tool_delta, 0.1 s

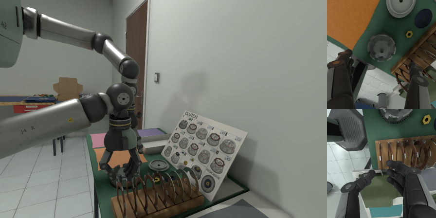R -109 297 456, 3 100 1, 89 -3 46, 26, tips 0 -24 145, 23 20 147, 0 20 147, -23 20 147. L -136 296 661, 0 100 0, 85 0 -53, 126, tips 0 76 145, 23 -74 147, 0 -74 147, -23 -74 147. Base. Camera 458, 1 19 98, 100 -7 0

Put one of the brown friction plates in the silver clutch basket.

R500500507501500500497t500502500i500501500m500501500r500501500 L499501504t500500500 B500500500
